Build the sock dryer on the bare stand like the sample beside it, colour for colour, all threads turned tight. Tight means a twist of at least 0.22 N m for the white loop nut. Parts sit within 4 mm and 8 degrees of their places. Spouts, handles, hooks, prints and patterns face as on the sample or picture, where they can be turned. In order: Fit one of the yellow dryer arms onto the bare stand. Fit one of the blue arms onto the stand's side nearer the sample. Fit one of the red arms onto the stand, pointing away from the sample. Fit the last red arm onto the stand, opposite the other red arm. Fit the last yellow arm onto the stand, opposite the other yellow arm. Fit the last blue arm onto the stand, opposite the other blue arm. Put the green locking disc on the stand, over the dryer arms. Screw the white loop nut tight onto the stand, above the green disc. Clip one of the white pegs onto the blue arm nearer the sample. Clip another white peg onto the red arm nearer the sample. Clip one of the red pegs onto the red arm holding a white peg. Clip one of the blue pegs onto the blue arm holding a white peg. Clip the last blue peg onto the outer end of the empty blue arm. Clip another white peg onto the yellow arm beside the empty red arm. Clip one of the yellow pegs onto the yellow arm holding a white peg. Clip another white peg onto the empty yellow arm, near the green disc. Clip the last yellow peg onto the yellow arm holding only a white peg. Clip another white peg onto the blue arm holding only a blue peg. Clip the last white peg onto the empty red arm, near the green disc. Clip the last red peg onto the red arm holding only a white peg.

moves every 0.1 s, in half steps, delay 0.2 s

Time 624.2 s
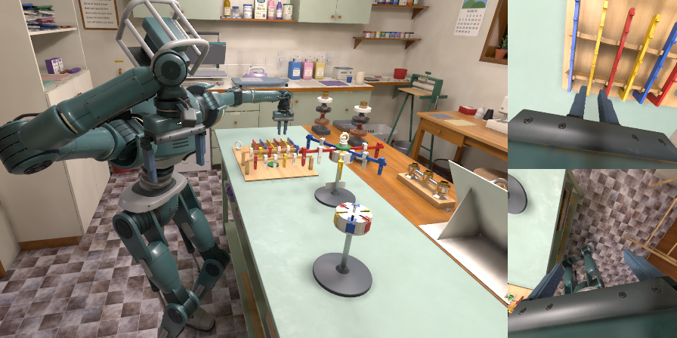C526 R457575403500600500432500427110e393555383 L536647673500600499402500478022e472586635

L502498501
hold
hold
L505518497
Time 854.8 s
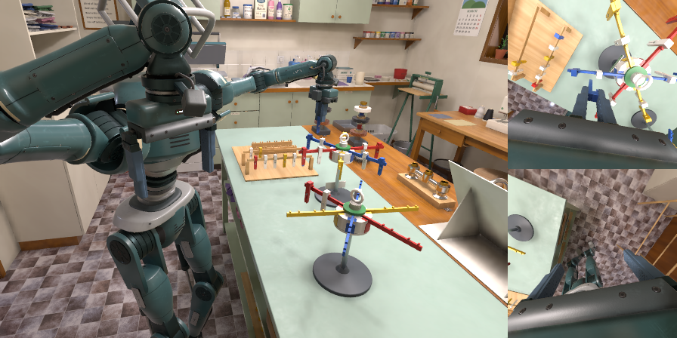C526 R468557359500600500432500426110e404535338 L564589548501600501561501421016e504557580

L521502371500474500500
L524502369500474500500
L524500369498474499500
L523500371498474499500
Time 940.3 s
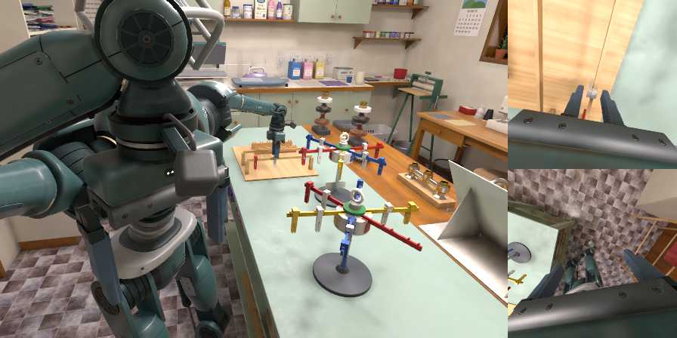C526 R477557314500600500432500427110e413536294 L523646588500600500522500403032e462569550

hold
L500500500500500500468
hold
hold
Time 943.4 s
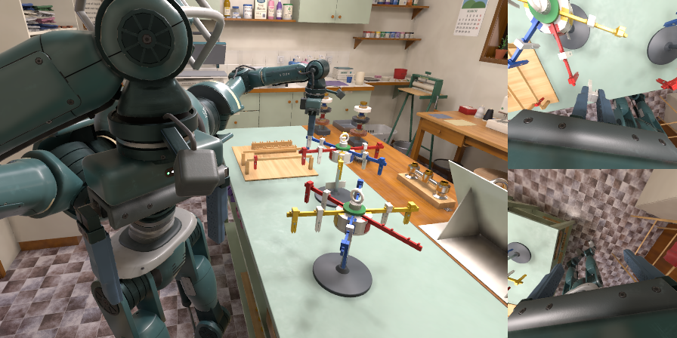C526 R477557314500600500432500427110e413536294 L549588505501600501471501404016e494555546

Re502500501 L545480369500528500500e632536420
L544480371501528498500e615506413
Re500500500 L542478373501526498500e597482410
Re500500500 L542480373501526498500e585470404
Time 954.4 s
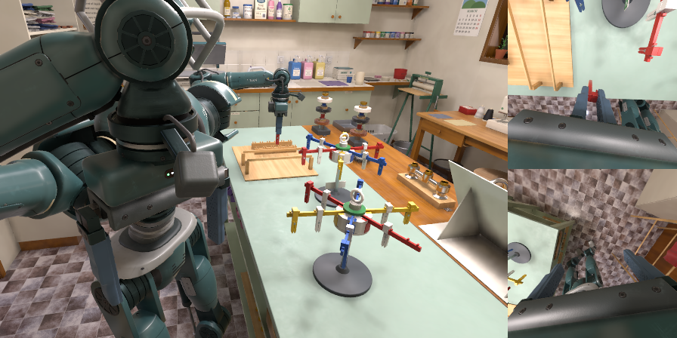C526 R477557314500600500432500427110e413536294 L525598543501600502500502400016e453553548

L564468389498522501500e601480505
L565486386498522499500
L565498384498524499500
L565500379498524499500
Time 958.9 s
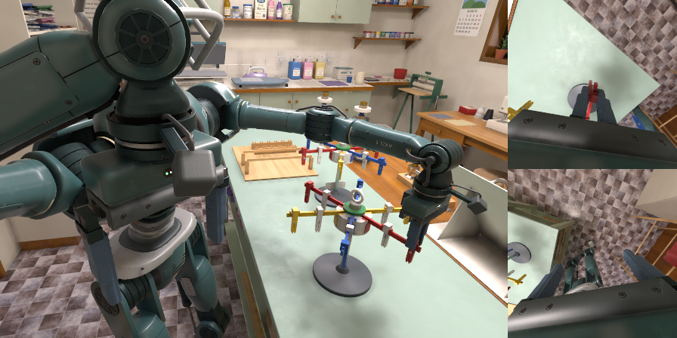C526 R477557314500600500432500427110e413536294 L590612392500600499419500441017e543561451

hold
hold
hold
hold
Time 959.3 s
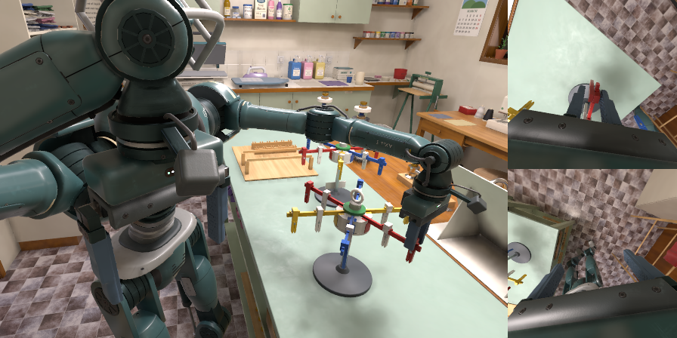C526 R477557314500600500432500427110e413536295 L591612393500600499419500441027e543562451

L500482500
L500460500
L496436499500502500500
L485422500502508501533
L462418501504520499500
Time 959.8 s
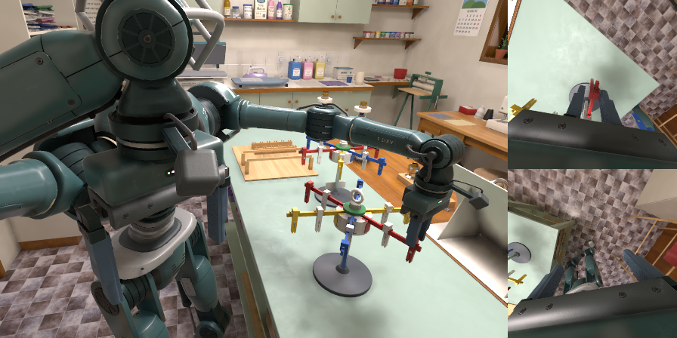C526 R477557314500600500432500427110e413536295 L591607393500600499419500441027e543558451

L439422503507536498500
L422424504509550496500
L412420503513560498500e494436527
L408420502515564500500e482406518
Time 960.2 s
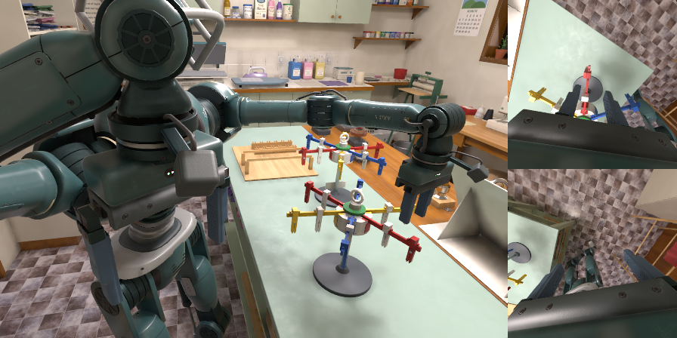C526 R477557314500600500432500427110e413536295 L579588393502600503408504462056e543550456

L409422505516566501500e472396511
L413428504516560501500e464402502
L422432504516550503500e457410496
L439446503512536503500e462430493
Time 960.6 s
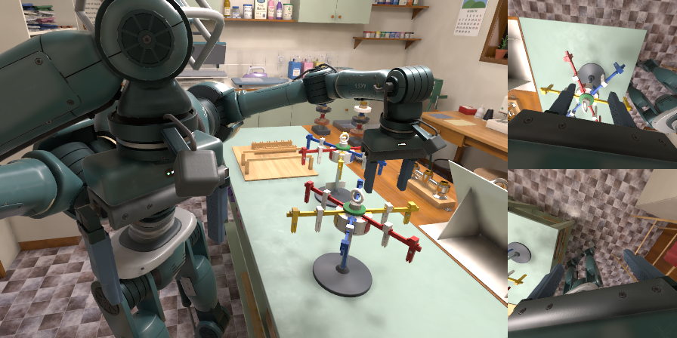C526 R477557314500600500432500427110e413536294 L562573394507599511400507503060e538530459

L460464503508522502500e471452493
L481484501504510501500e485476495
L494496500
hold
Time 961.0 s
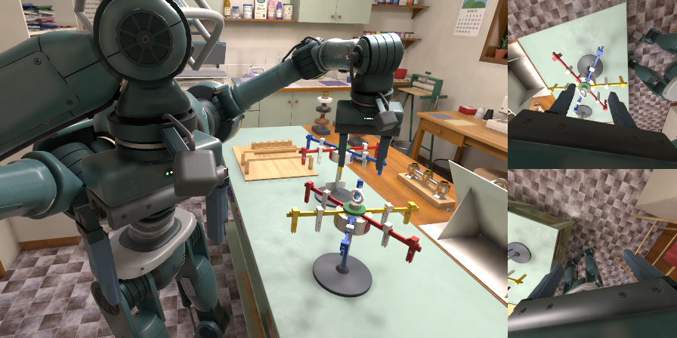C526 R477557314500600500432500427110e413536295 L551563395509598517404505526060e532519458

hold
hold
hold
hold
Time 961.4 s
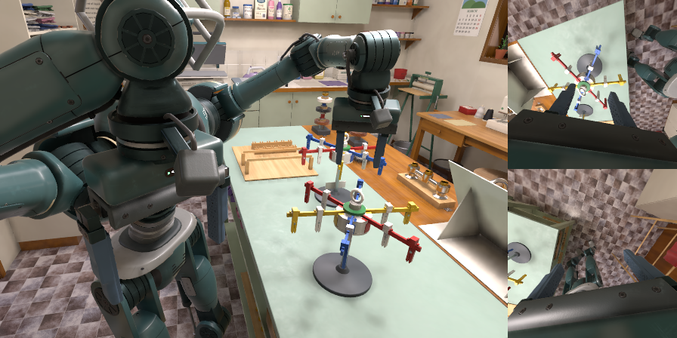C526 R477557314500600500432500427110e413536295 L551563395509598517404504527060e532519458

hold
hold
hold
hold
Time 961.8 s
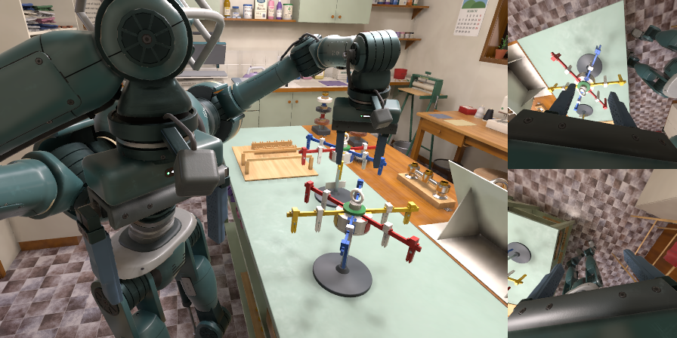C526 R477557314500600500432500427110e413536295 L551563395509598517404504527060e532519458

done
